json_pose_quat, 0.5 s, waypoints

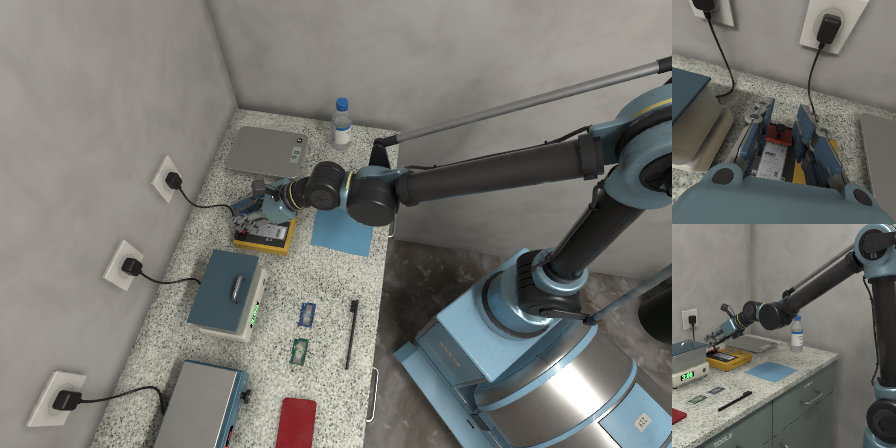R 802 537 106, 51 65 -57, 76 -64 -5, 36. Camera 333 595 843, 38 -28 -88, -57 -82 1
{"arm": {"position": [0.802, 0.537, 0.106], "rotation": [0.217, -0.807, -0.363, -0.412], "gripper": 0.036}}

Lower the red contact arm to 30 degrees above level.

{"arm": {"position": [0.779, 0.504, 0.159], "rotation": [0.218, -0.807, -0.363, -0.411], "gripper": 0.100}}
